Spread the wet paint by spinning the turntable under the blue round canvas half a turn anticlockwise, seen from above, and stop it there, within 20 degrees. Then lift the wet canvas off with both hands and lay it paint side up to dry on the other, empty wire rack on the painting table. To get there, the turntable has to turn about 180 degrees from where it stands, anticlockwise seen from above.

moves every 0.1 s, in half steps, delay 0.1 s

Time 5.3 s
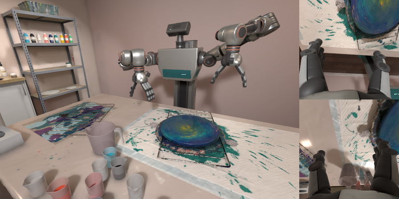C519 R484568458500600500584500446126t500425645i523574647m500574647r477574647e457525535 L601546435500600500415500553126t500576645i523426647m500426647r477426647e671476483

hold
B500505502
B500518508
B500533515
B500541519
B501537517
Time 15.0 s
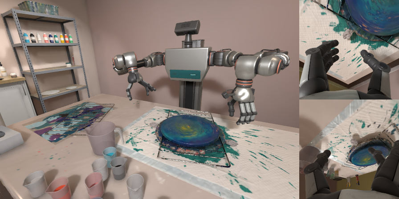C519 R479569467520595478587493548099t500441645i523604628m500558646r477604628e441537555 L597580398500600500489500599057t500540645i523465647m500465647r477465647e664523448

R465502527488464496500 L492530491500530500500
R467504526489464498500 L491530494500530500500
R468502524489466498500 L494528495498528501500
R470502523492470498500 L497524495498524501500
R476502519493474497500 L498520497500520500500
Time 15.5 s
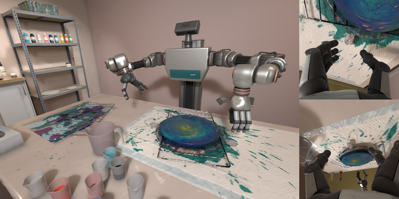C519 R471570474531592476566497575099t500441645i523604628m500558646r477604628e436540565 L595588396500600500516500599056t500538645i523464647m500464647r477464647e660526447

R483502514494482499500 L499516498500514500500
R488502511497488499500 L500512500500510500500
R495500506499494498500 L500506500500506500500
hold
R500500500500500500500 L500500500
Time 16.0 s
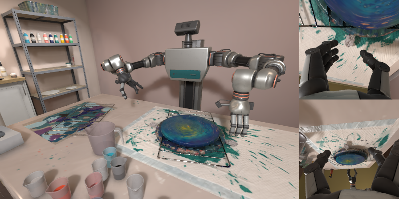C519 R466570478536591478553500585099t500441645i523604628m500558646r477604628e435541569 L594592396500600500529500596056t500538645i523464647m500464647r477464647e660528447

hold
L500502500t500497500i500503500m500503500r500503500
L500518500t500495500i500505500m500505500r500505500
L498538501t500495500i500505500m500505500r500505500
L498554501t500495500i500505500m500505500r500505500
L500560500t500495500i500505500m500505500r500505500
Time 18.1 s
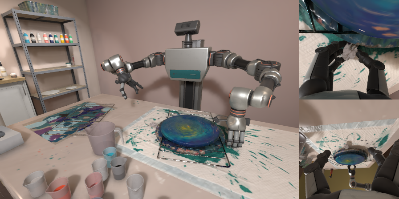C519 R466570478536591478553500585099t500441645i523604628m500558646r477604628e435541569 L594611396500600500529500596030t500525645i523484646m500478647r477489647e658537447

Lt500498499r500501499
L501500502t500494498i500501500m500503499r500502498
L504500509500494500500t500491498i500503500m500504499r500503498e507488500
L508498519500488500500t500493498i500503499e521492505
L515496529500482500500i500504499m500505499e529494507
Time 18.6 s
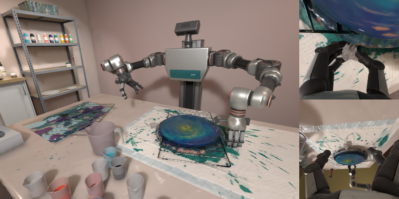C519 R466570477536591478553500585099t500441645i523604628m500558646r477604628e435541569 L595611397500600500526500597027t500523645i523484647m500478647r477491647e658536447

L518496541500478500500m500506498r500504498
L522496553500470500500t500497499m500505499r500503499
L522496563500464500500
L518496568500462500500t500496499
L513496569500462500500t500494499r500503499
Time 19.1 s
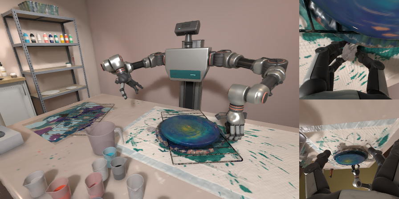C519 R466570477536591478553500585099t500441645i523604628m500558646r477604628e435541569 L600611408500600500503500600027t500523645i523484647m500478647r477492647e669534450

L507496570500462500500
L503498571502464499500
L497496570502464499500i500504498m500505498r500504498
L492496569500462500500
L488498567500462500500
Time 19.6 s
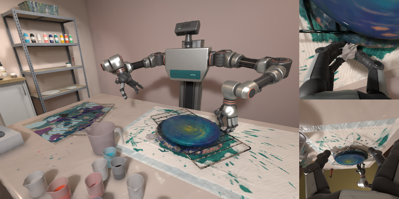C519 R466570477536591478553500585099t500441645i523604628m500558646r477604628e435541569 L602611429500600499464501593027t500523645i523484646m500478647r477492647e678534454

L483496567500462500500
L478496566500462500500
L472496565503462501500
L468496563502462499500
L465498561500462500500e465502485
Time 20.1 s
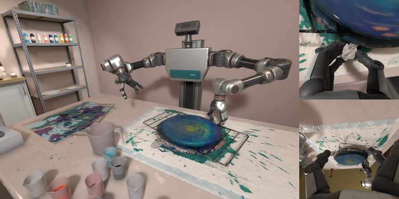C519 R466570477536591478553500585099t500441645i523604628m500558646r477604628e435541569 L597611448500600500433500575027t500523645i523485646m500479647r477492647e678535454

L459498557500462500500
L456496555500462500500
L450496551500462500500
L448496548500462500500i500504499r500502499
L445496543500462500500
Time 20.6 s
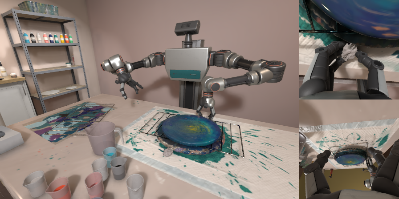C519 R466570478536591478553500585099t500441645i523604628m500558646r477604628e435541569 L586611461500600499413500550027t500523645i523485646m500479647r477492646e667538450

L442498540502462499500
L440498537502462499500
L437496532500464500500
L433496527500464500500
L434498524500462500500e423508495
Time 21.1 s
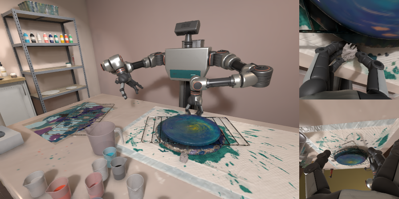C519 R466570478536591478553500585099t500441645i523604628m500558646r477604628e435541569 L569611473500600500401500513027t500523645i523484646m500478647r477492647e649543446

L432498518500462500500
L431496513500462500500
L432496508500462500500
L432498503500462500500
L430498497498462501500
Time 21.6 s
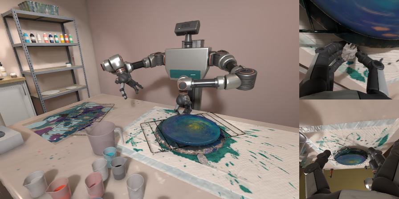C519 R466570478536591478553500585099t500441645i523604628m500558646r477604628e435541569 L550611477501600500403501477027t500523645i523485646m500478647r477491647e629546446

L429496493498464501500
L432496489500464500500
L433496483500462500500
R500500500 L435496477498462501500
L437496473498462501500
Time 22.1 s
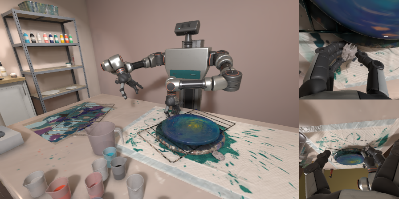C519 R466570477536591478553500585099t500441645i523604628m500558646r477604628e435541569 L531611474501600500417501444027t500523645i523485646m500478647r477491647e612548450

L440496469499464503500
L440498466501464502500
L444498461500462500500
L446496457498462501500
L453496457498466501500
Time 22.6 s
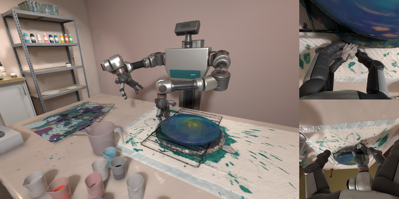C519 R466570477536591478553500585099t500441645i523604628m500558646r477604628e435541569 L515611465501600501442501418027t500523645i523485646m500478647r477491647e598548454

L463496460498472501500
L472496466498476501500
L478496472498480501500i500505498
L484496477500486500500t500496499r500502500
L489496484500490500500t500495498
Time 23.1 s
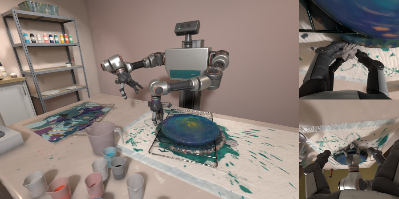C519 R466570477536591478553500584099t500441645i523604628m500558646r477604628e435541569 L506611456501600500463500407027t500523645i523485646m500478647r477491647e589546459

Lt500496499i500504499m500504499r500501500
hold
hold
L502498499
Lt500497499i500503499m500503499
L498498501t500499500i500501500m500501500r500501500
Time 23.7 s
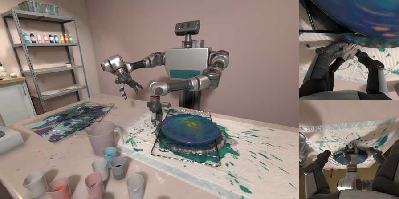C519 R466570478536591478553500585099t500441645i523604628m500558646r477604628e435541569 L505611454500600500466500406028t500523645i523485647m500478647r477491647e587546460

L497498502t500501500i500499500m500499500r500499500
L495498503t500501500i500498500m500498500
L493500505t500502500i500498500m500498500r500498500
L495500503t500502500i500498500m500497500r500497500
Lt500506500i500493500m500495500r500492500
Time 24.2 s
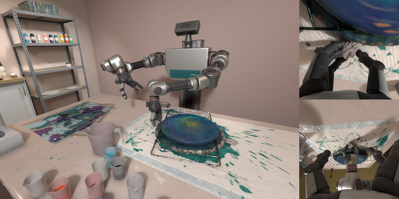C519 R466570478536591478553500585099t500441645i523604628m500558646r477604628e435541569 L504611455501600500466500406031t500525646i523482647m500477647r477490647e586546460

Lt500507499i500490499m500493499r500485499
Lt500505499m500496499r500484499
Lt500498500i500498500m500503500r500492500
R502500499 L500486500t500501500i500496500m500499500r500492500
R505500497 L500466500501500502500t500507500i500491500m500493500r500489500
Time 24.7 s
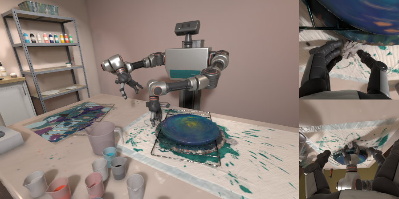C519 R466570478536591478553500584099t500441645i523604628m500558646r477604628e435541569 L504611455501600500466501406040t500530645i523474646m500472647r477474647e586546461

R508502494 L503438498505504507500t500514500i500485500m500486500r500485500
R512504492 L512414492506508513500t500518500i500482500m500483500r500483500
R516506489 L529412482507508514500t500519500i500481500m500482500r500482500
R523506487 L552422469509508516500t500519500i500482500m500482500r500482500
R527506483 L570442457507508514500
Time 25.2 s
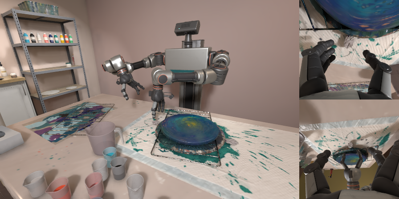C519 R469571476536591478554500584099t500441645i523604628m500558646r477604628e436542567 L506594453493600504462501407074t500546645i523454647m500455647r477455647e594539455

R528508481 L580458447506506513500
R531510478 L583474445507506510500
R536512478 L586482445506506508500
R539512475 L588488444505504507500
R544514472 L588494444505504507500
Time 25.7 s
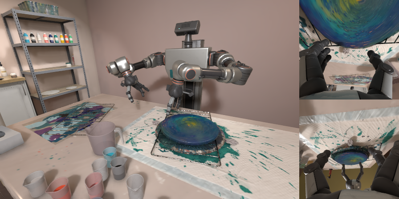C519 R478574470536591478553500584099t500441645i523604628m500558646r477604628e439543562 L530582438481598511456501410099t500559645i523443647m500443647r477443647e619538446

R547516470 L588498444505504507500
R552518469 L588500441503504505500
R553520468 L588502444503504505500
R552522466 L588504444503504508500
R550522467 L588506444503504508500
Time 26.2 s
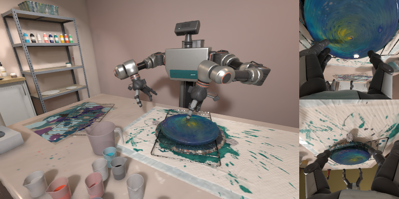C519 R492579461536591478553500585099t500441645i523604628m500558646r477604628e445545552 L554582423475596515453502412099t500560645i523443647m500443647r477443647e642540445

R550524467 L587508442503502505500
R550526467 L587512442505502507500
R549528469 L586516445503504508500
R545526474 L580518450503504508500
R537524477 L565520457503504508500
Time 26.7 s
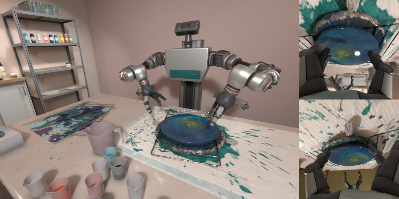C519 R505586453536591478553500585099t500441645i523604628m500558646r477604628e453548542 L577585408469593519449501414099t500560645i523443647m500443647r477443647e658541448

R527520483 L547524470503504508500
R518516487 L529524482502504506500
R512510492 L515518490502502503500
L505508497
hold
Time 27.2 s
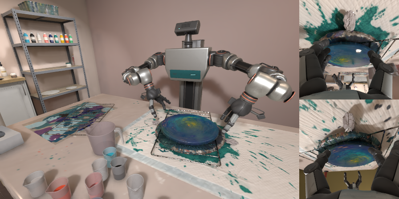C519 R511590449536591478553500585099t500441645i523604628m500558646r477604628e458550537 L587590401464591523447501415099t500560645i523443647m500443647r477443647e663544450

hold
hold
Lt500500499i500497500r500496500
Li500496501
Li500488498r500487497
Li500485496r500485496
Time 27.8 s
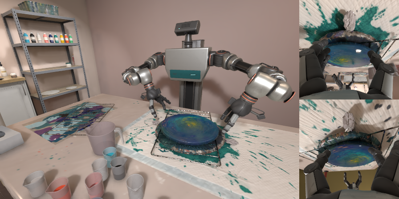C519 R511590449536591478553500585099t500441645i523604628m500558646r477604628e458550537 L587590401465591523447501415099t500559645i523439647m500443647r477439647e663544450

Li500485495r500485495
Li500485494r500485494
Li500486494r500487494
Li500489495r500490496
Li500492496r500493497
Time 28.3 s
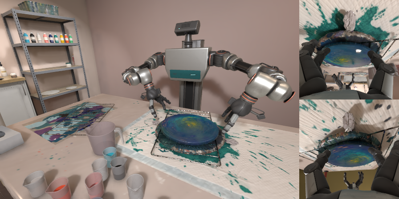C519 R511590449536591478553500585099t500441645i523604628m500558646r477604628e458550537 L587590401465591523447501415099t500559644i523416640m500443647r477417639e663544450

Lt500500501i500494497r500494498
Lt500499501i500495498r500494498
Li500495498r500494497
Lt500499500i500496498r500494496
R500502500 L500502500i500495497r500494496
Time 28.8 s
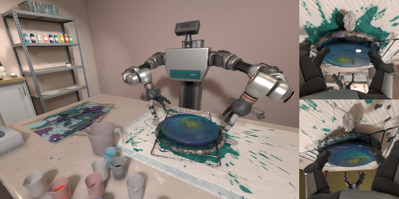C519 R511590449536591478553500584099t500441645i523604628m500558646r477604628e458550537 L587590401465591523447501415099t500559645i523407635m500443647r477407635e663544450

R501512497 L499510498i500495497r500495497
R502522496 L496522498i500495497r500496497
R505532494 L493534500i500496497r500496497
R507538493 L491540504i500496497r500496497
R510538493 L490538507i500496497
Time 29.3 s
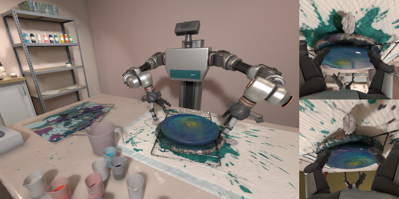C519 R512595448536591478553500585099t500441645i523604628m500558646r477604628e459552537 L586596401465591523447501415099t500559645i523400631m500443647r477399630e662546450

R510532493 L490530507r500498499
R512522492 L488520508
R516514491 L485514510
R516506491 L485506510
R513502494 L488502508r500500499
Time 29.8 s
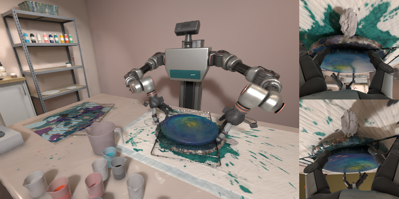C519 R515602446536591478553500585099t500441645i523604628m500558646r477604628e462556535 L582602404465591523447501415099t500559645i523396628m500443647r477396628e661549450

R510500493 L491500504r500499499
R508500494 L492500503r500500499
L495500503
Lm500501500
Rt500501501m500497501 Lm500503500
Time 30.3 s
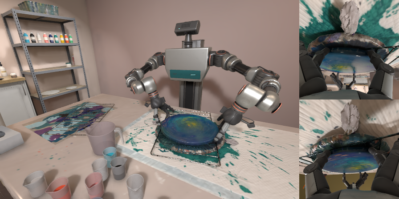C519 R517602445536591478553500585101t500440645i523604628m500559646r477604628e464555534 L581602405465591523447501415102t500560645i523396628m500441646r477397628e660550450

Rt500503501m500495502 Lt500498500m500505500
Rt500504501m500494502 L497498502t500497500m500507500r500499500
R503492498t500505501m500492502 L495492503t500496500m500508501
R506484498 L494484502t500495501
R508468497 L492468503
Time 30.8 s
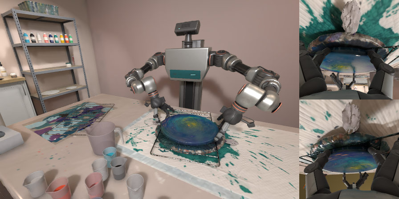C519 R517601445535591478553500584099t500441645i523604628m500557647r477604628e464555534 L581601405465591523447501415098t500559644i523396628m500444646r477396628e660549450

R509452496 L490454507
R508440497t500499499m500502498 L492442506t500501500m500497500
R502432499t500497499m500505498 L498432501
R499432498 L500432500
R500460500 L500458500
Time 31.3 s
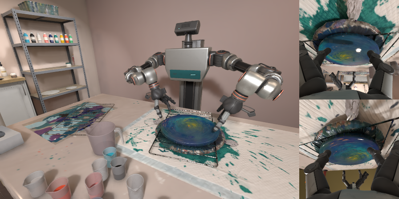C519 R518587444536591477554500584097t500442645i523604628m500556647r477604628e463549532 L579587405465591523447500415097t500559645i523396628m500444647r477397628e660544449

R500488500
hold
hold
hold
L502500499
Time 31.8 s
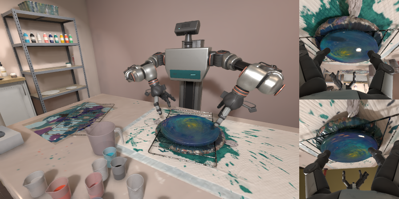C519 R518583444536591478553500585099t500441645i523604628m500557646r477604628e463546531 L579584405465591523447501415099t500559645i523396628m500443647r477397628e660542448

R492510498 L509508492
R483522497500498500500 L516520484498498501500
R476536500500496500500 L522534482498496501500
R475546505500496500500 L525546487500496500500
R480554506500496500500 L523554494500496500500
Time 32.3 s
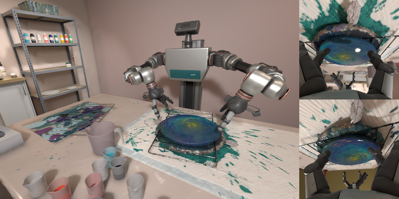C519 R514589444536591478552500585099t500441645i523604628m500557646r477604628e462548532 L583589402464591522448500414099t500559645i523396628m500443647r477397628e661544449

R485554503500496500500 L513554498500496500500
R496548498 L504548502
R507538495 L495538506
R513526494 L488526508
R515514490 L486514507
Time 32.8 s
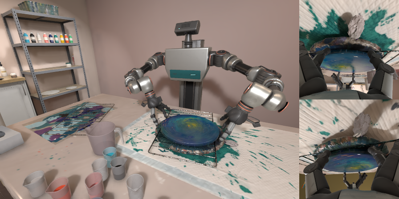C519 R513602444537591479550500587099t500441645i523604628m500557646r477604628e463554534 L585601403463591521450500413099t500559645i523396628m500443647r477397628e663549451

R516506491 L486506507
R513502494 L486502507
R511500495 L488502508
R508500494 L490500507
R506500491498496501500 L493500507500498500500
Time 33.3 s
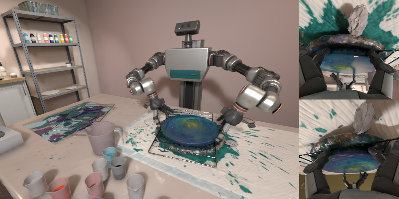C519 R516603442537591479550500587100t500440645i523604628m500558646r477604628e466555532 L581603405464591521450500413100t500560645i523396628m500442646r477397628e662550451

R505500489498494501500m500498501 L495498511500494500500t500498500
R505498489500494500500t500499501m500495502 L496498512501494502500m500503501
R506498491499494498500m500493502 L496498512501494502500t500495501m500506502
R507498493499496498500t500502502m500489503 Lt500494501m500509502
Rt500506502m500487502 Lt500493502m500511502
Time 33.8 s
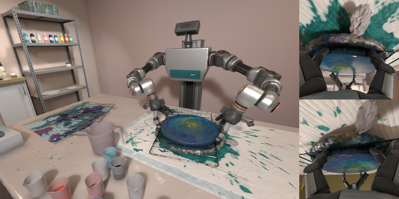C519 R516603440537591481546500589105t500437645i523604628m500560646r477604628e468554530 L582603406463591519455500411103t500560644i523396628m500440646r477397628e664550452

hold
hold
R508498494499498498500 L492500506
R509498492 L491498508499498503500
R510496493t500504499m500499499 L491496508
R511488495t500505498m500498499 L490490507
